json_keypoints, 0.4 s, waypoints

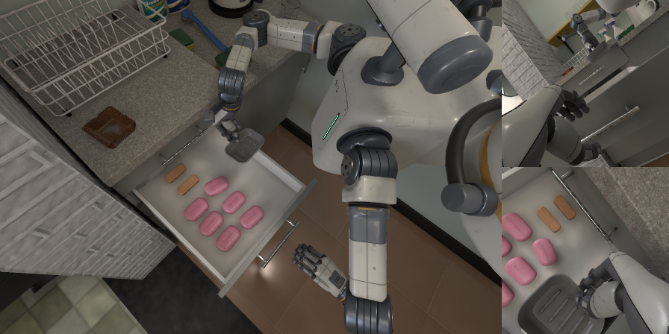R 339 -12 223, -51 25 -82, 74 -35 -57, 0, tips 16 39 124, 20 53 126, 4 51 124, -12 47 121, -27 49 109. L 83 308 83, 56 -44 -70, -56 43 -71, 50, tips 15 -14 125, 21 -79 125, 4 -79 125, -12 -80 122, -28 -81 110. Camera 312 409 878, -4 -45 -89, -100 -6 8
{"right": {"points": [399.8, -42.1, 321.8, 331.6, -8.3, 228.5, 346.5, -15.3, 217.2], "thumb": [16.3, 39.1, 123.7], "index": [20.5, 53.2, 126.2], "middle": [3.7, 50.5, 123.6], "ring": [-12.2, 46.7, 121.3], "little": [-27.5, 49.3, 109.3]}, "left": {"points": [16.3, 360.5, 167.7, 63.6, 322.6, 58.3, 102.8, 292.5, 108.3], "thumb": [14.7, -14.0, 124.5], "index": [21.1, -79.3, 125.2], "middle": [3.9, -79.2, 125.3], "ring": [-12.5, -79.7, 121.9], "little": [-27.8, -81.3, 109.5]}}

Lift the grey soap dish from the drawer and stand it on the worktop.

{"right": {"points": [471.2, -73.6, 430.9, 422.0, -20.4, 334.7, 433.8, -32.6, 324.1], "thumb": [18.7, 72.0, 105.9], "index": [19.1, 29.2, 114.3], "middle": [4.3, 45.6, 120.8], "ring": [-11.5, 43.7, 119.9], "little": [-27.1, 50.0, 109.2]}, "left": {"points": [16.3, 360.6, 167.7, 63.6, 322.7, 58.4, 102.7, 292.6, 108.2], "thumb": [14.9, -13.8, 123.7], "index": [21.1, -79.7, 125.2], "middle": [3.9, -78.9, 125.0], "ring": [-12.4, -79.8, 121.9], "little": [-27.7, -81.2, 109.4]}}
